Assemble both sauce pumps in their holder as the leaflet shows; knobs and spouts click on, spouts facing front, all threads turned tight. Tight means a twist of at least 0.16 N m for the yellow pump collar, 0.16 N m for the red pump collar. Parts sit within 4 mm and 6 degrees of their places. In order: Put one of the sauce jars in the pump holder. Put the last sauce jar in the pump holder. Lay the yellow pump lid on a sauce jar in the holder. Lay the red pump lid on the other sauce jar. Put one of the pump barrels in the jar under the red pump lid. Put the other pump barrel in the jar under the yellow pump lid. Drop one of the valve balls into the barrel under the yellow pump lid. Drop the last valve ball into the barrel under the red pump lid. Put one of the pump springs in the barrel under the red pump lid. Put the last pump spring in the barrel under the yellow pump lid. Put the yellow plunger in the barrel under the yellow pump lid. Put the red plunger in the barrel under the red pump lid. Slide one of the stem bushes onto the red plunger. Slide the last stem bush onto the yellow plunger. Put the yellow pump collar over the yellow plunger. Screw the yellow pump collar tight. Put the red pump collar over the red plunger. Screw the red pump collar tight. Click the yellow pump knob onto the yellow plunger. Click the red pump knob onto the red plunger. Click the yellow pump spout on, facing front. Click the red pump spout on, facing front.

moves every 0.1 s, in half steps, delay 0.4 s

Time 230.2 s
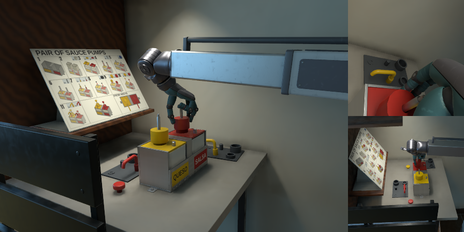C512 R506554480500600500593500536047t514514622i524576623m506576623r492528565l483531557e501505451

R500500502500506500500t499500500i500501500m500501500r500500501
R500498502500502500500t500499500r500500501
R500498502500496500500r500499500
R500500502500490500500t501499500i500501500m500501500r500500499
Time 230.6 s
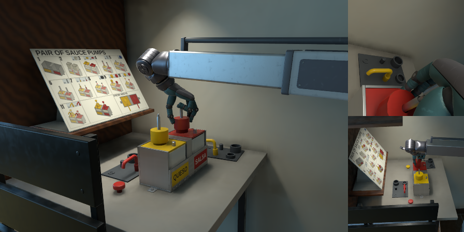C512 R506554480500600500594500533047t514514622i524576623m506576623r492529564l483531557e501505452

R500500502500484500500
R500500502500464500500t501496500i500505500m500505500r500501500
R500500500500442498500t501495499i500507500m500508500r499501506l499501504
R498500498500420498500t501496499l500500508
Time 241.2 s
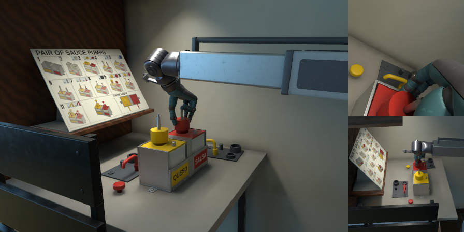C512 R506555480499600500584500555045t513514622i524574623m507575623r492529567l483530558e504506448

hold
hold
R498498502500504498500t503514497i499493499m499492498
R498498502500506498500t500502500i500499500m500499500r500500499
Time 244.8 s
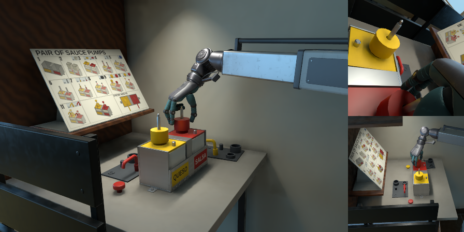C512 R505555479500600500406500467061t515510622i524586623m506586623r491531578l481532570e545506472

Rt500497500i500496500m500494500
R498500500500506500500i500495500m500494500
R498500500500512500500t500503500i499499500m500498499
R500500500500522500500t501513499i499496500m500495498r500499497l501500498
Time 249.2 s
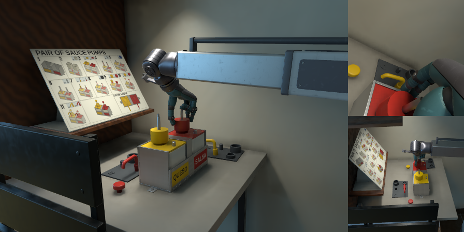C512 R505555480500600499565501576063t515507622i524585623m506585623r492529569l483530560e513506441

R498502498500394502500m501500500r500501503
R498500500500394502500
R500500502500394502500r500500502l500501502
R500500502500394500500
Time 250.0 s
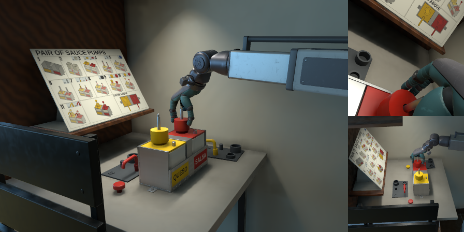C512 R505555479501600500422501562061t515509622i524586623m507586622r492532578l482532569e546506448

R498500500496438500500
R498500500496460500500
R500500500498480500500
hold
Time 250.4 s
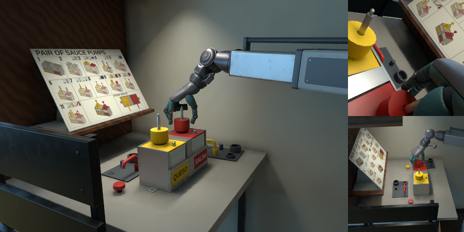C512 R505555479501600501400501500061t515509622i524586623m507586622r492531579l482532570e548506462

hold
hold
hold
R498502502
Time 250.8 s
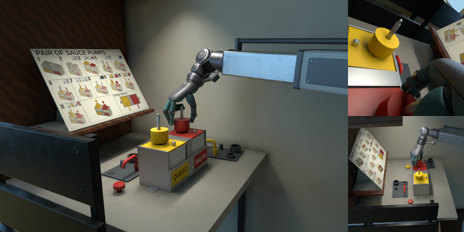C512 R505555479500600500405500467061t515509622i524586623m507586622r492531579l482532570e545506471

hold
R500502500
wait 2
R498500500
Rt500503500i500497500m500497500
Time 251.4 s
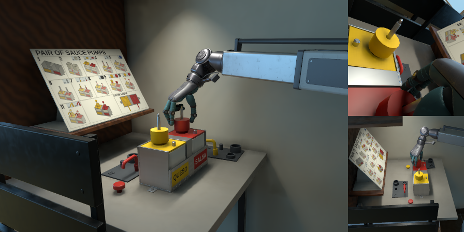C512 R505555479500600500406500467061t515509622i524586623m507586622r492531579l482532570e545506472

Rt500505500i500496500m500495500
Ri500496500
Ri500496500m500495500
Rt500497500i500496500m500496500
Ri500496500m500496500
Ri500496500m500496500
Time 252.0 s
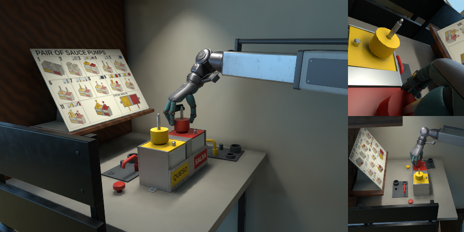C512 R505555479500600500406500467054t515513622i524582623m507582622r492531579l482532570e545506472

Ri500496500m500496500
Ri500501500m500496500
Rt500501500i500498500m499500500
Rt500513499i499492499m499495499r500499497l501500499
Rt501525496i499486498m499489497r500499496l501499496
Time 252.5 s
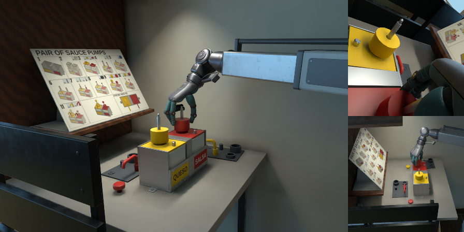C512 R505555479500600500406500467052t515510622i524578623m507577623r492531579l482532570e545506472

Rt502531492i498482497m500484495r500499496l502499496
Rr500499496l502499496
R498500502500506500500t502531491i498480497m500482495r500499496l502499496
R498500502500516500500r500499496l501499496
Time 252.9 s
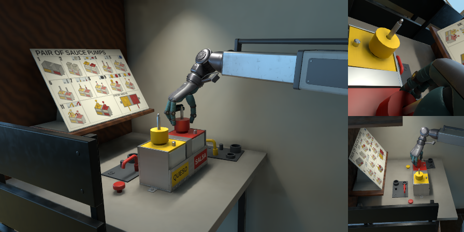C512 R505555479500600500406500467047t515513622i524576623m506575623r492531578l482532570e545506471

R498500502500536500500r500499496l501499496
R498500502500556500500r500499496l500500497
R500502502500576500500r500499496l500500497
R500502502500592500500r500499496
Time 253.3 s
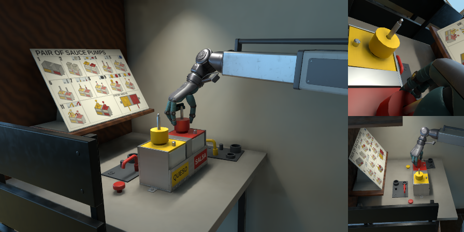C512 R505555479500600500404500471045t516515622i524575623m506575623r492530573l484531564e545506470

R500500502502600500500i497481496m499482494r500499496l500500498
R500500502502602500500
R500500502502604500500
R498500502502604500500t503531490r500500497l500501499
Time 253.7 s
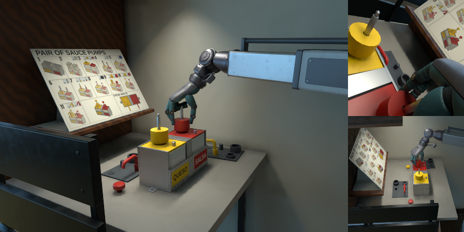C512 R505555479500600499402501518045t516515622i525575623m506575623r492529569l483530560e548506457

R498500502502604500500
R500500502502604500500
R500500502502606500500
R500500502500606498500
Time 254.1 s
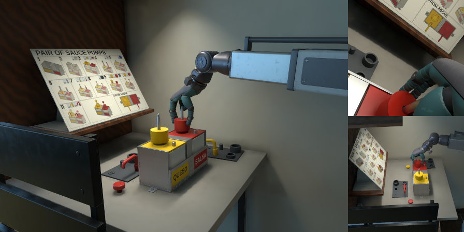C512 R505556480500600499435501576045t516515622i524575623m506575623r492528566l483530558e543506444

R500500502500604498500r499501498
R500500500500606498500
R500500500500598498500
R500500500498586498500
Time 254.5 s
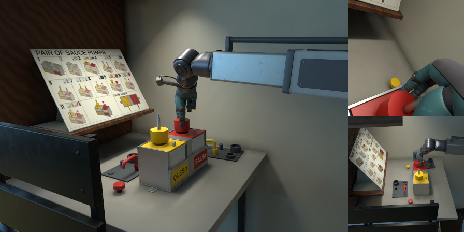C512 R505556480499600500518501598045t516515622i524575623m505575623r492528564l483531556e522506437

R500500500498568498500
R498500500498546498500
R498500500498526498500
hold
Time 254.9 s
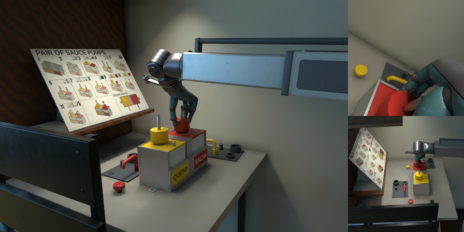C512 R506556480499600501575500566045t516515622i524575623m505575623r492529564l483531556e508506444

Rt502531491
hold
hold
R498500500500504500500t501516497i499490499m500491498r500500499
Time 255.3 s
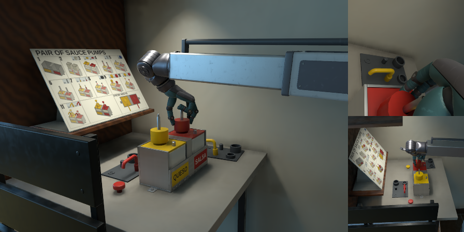C512 R506556480500600500594500533045t516515622i524575623m505575623r492529564l483531556e501506452

R498500500500506500500t500501500i500501500m500501500r500500499
R498500500500500500500t500499500r499500500
R498500500500496500500r499500500
R500500500500492500500t501499500i499500500m500500499r500500499
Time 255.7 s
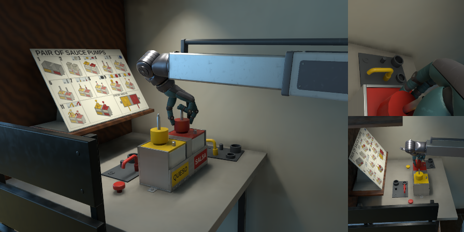C512 R506556480500600500595500532045t515515622i524575623m505575623r492529564l483531556e500506452

R500500500500484500500r500500499
R498500500500464500500t500495500i500504500m500504500r500500501l500500501
R498500500500442498500t499494499i500508499m501509500r500501505l500500502
R500500500500420500500t499496499m501509500r500501506l500501507
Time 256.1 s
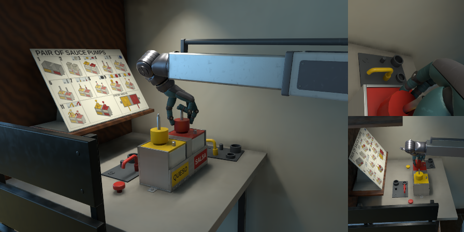C512 R506556480500600500594500533049t515513622i524578623m505577623r491528564l483531556e500506452

R500500500500404500500t499500500i500504500m501505500r500503507l500500507
R500498498500396500500m500501500r500501505l500499507
R500498498502394500500l500501507
R500500498502396502500r499501503l500502504
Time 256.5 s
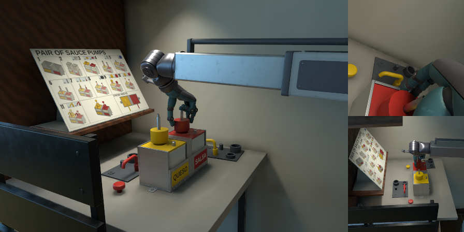C512 R505556480500600499578500563060t515508622i524584623m506583623r492529567l482531558e505506446

R500500500500396502500r499501503l500502504
R498500500500394500500r500501503
R498500500500394500500r500500502
R500500500500396502500
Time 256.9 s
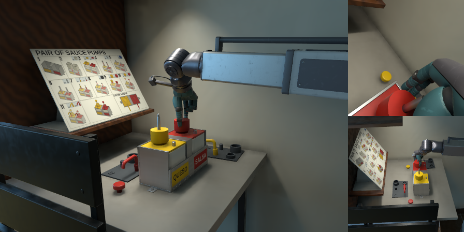C512 R505556480501600499511501599062t515509622i524586623m506586623r492530574l482531567e523506437

R500500502498396502500l500500501
R498500502498404502500
R498500500498416502500
R498500500498438502500l501500501
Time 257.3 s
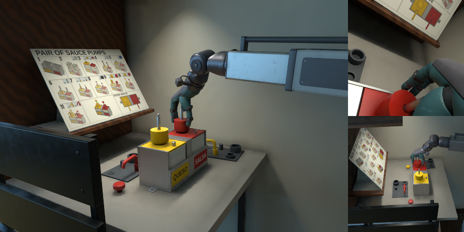C512 R505556479502600500429501571062t515509622i524586623m506586623r491531578l482533569e544506444

R498500502498458500500
R498502500498480500500
hold
R500500500
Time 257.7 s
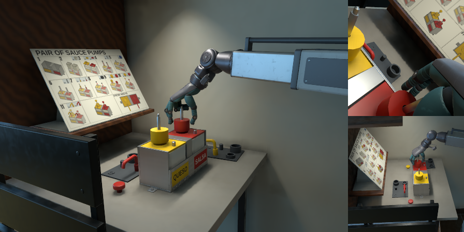C512 R505555479500600501401500517062t515509622i524586623m506586623r491531578l481532570e548506458

hold
Rt500502500i500499500m500498500
Rt500505500i500496500m500495500
Ri500496500
Rt500504500i500496500m500495500
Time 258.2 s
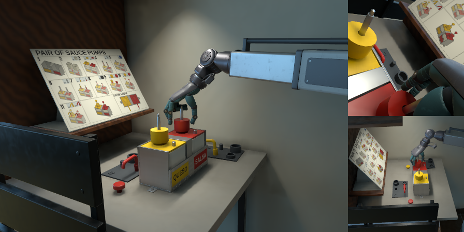C512 R505555479500600500400500508062t515509622i524586623m506586623r491531578l482532570e548506461

Rt500498500i500496500m500495500
Ri500496500m500495500
Ri500496500m500495500
Ri500496500m501500500
Ri500495500m500501500
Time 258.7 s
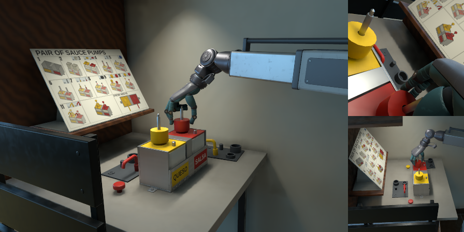C512 R505555479500600500400500508053t515512622i524581623m506579623r491531578l482532570e548506461

Ri500494500
Rt500503500i500499500m500499500
Rt501515498i499494499m500493498r500499498l501500499
Rt502527495i499488498m500487497r500499496l501499496
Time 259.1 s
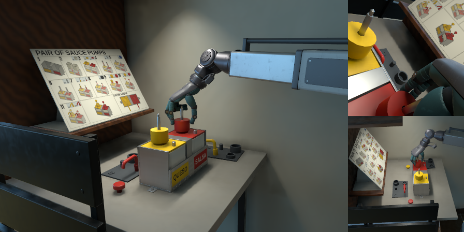C512 R505555479500600500400500508052t515510622i524576623m506578623r491531578l482532570e548506461

Rt503533491i498482496m500484495l502499496
R498500500500502500500r500499496l502499496
R498500500500510500500t503533490i498481496m499483495r500499496l502500496
R498500500500524500500r500499496l501499496
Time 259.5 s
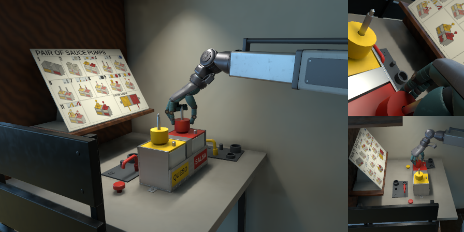C512 R505555479500600500400500508047t515513622i524575623m506576622r491531577l482532569e548506461

R498500502500546500500i498480496r500499496l501499496
R498500502500566500500m500483495r500499496l501499496
R498500502500584500500
R500500502500596500500r500499496
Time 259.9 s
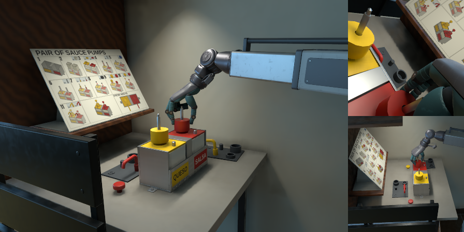C512 R505556479500600500401500514046t514514622i524574623m506576622r492530573l484531564e548506460

R500500502502602500500
R498500502502604500500r500500496l500501499
R498500502502604500500
R500500502502604500500
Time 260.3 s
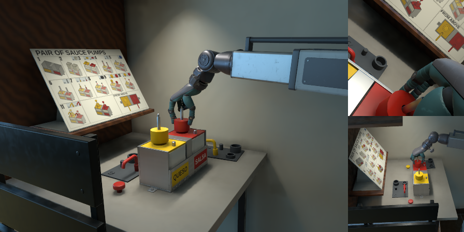C512 R505556480500600499429501570045t514514622i524575623m506576622r492529569l484530559e544506445

R500500504502604500500t506532490r500500497l500501500
R500500504500606498500
R502500504500604498500t512532490r500500497
R500500502500466500500t520532491m499481494
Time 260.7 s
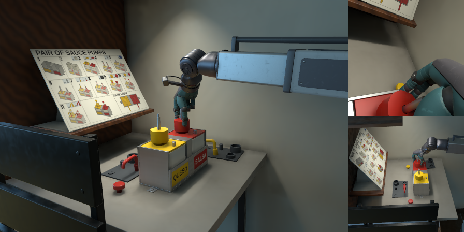C512 R505556480499600499489501599045t511515622i525574623m506576623r492528566l484530557e534506437

Rt528532491
R504500498
Rt514534489i495479495m500486495
hold
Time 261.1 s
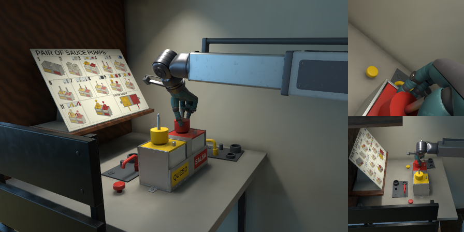C512 R505556480499600500534501594043t502515621i526572623m506575623r492528565l483531556e520506438

hold
hold
hold
Rt515534489
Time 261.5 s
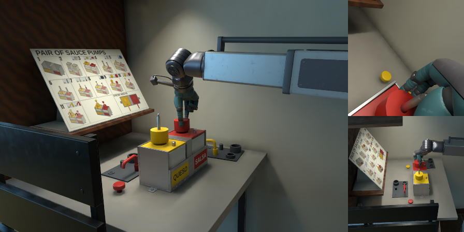C512 R506556480499600499522501598045t512514622i525574623m505574622r492528565l483531556e524506437

R498502502500500500500
hold
hold
hold
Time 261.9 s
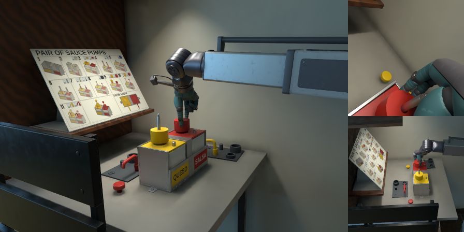C512 R506556480499600499521501598045t512514622i525574623m505574622r492528565l483531556e524506437

R494500503t513528493i497482497m501488497
Rt505511498i498493499m500496499r500500499
R494502503502502500500t500499500i500501500m500501500r500500499l500500499
Rr499500500l500500499
Rt502499500r499500500l500500501
R496498500500500498500t503499500i500501500m500500499r500500501l500500501
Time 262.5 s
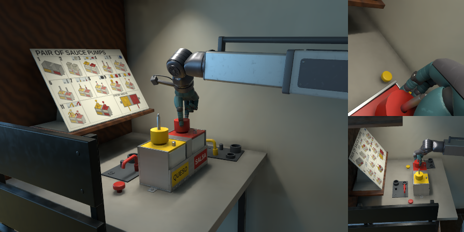C512 R506556480499600499520501598045t512514622i525575623m505574623r492528565l483531556e524506437

R498484500t503498500i500503500m500502500r501500500
R498466500t503495500i499507500m500506500r500500503l500500504
R500448500500502500500t503494499i499508500m501511500
R500434502t502496499i499507500r499502509l500500506
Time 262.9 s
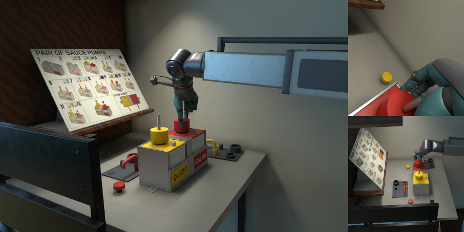C512 R505556480498600500521501598049t510512622i525576623m504576623r492528565l483531556e524506437

R503434506500494500500t501500500m501504500l500501509
R507446513500482500500t501502500m501500500r500501505l500500505
R514480533500458498500r500501503l500501504
R519516550500432498500r500501503l500501502
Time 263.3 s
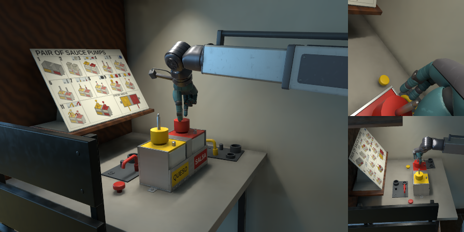C512 R505547480499600500521500598063t514506622i524584623m505585623r492528568l482531559e523497437

R517532565500422500500l500501502
R512536575500418500500l500501502
R499538589502420500500l500500503
R488540598502422500500l500500503
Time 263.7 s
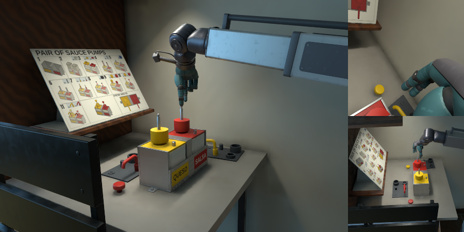C512 R507539485500600499498501600064t515508622i524587623m506587623r491530576l482532566e533493443

R482558592502434500500l500500502
R482576578500448502500
R487590552500464502500
R493598529500480502500
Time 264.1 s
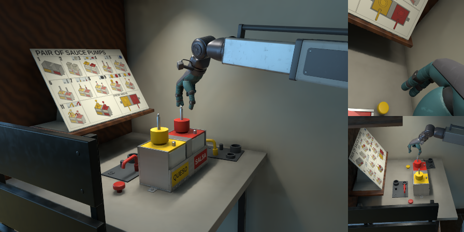C512 R509546502501600499441501581064t515508622i524587623m506587623r491531578l482532569e544499466

R498600514500492500500
R499592506500496500500
R498570500
R498546498
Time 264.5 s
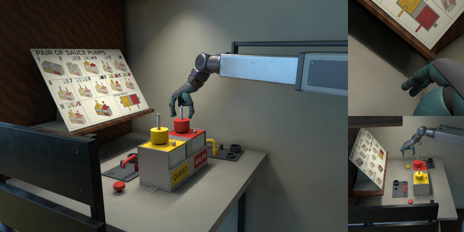C512 R506560516501600500418501557064t515508622i524587623m506587623r491531578l482532570e544510482

R498522498
R500506500
R500500500
hold
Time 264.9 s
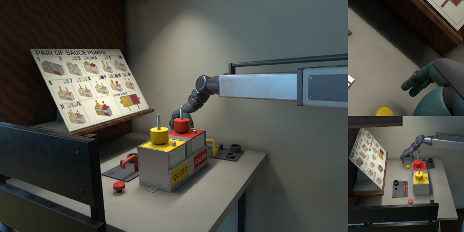C512 R506580517501600500415501553064t515508622i524587623m506587623r491531578l482532570e545527485

hold
hold
R500504500t500503500i500498500m500497500
R500510500t500504500i500496500m500495500
R500518500t500504500m500495500
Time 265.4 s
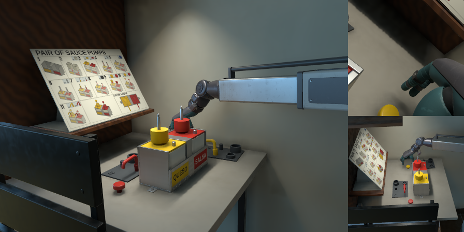C512 R506583517500600500415501553064t515508622i524587623m506587623r491531578l482532570e545529485

R500526500t500503500i500496500m500496500
R500528500t500503500i500497500
R498526500
R498520498i499500500m500498500
R498514498t500511499i499495500m500493499r500499497l501500499
